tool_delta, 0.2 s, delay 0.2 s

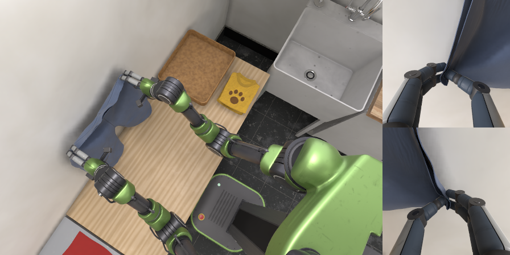R -262 891 417, -88 14 45, -12 -99 7, 0, tips 0 -5 146, 12 7 148, -12 6 147. L -432 891 130, -83 14 55, 11 99 -7, 0, tips 0 5 141, 12 -7 144, -12 -6 144. Base. Camera 1373, 0 97 24, 100 0 0

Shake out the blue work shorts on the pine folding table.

R500500500t500532478i500474485m500477486 L500500500t500481489i500517491m500515492 B500500500
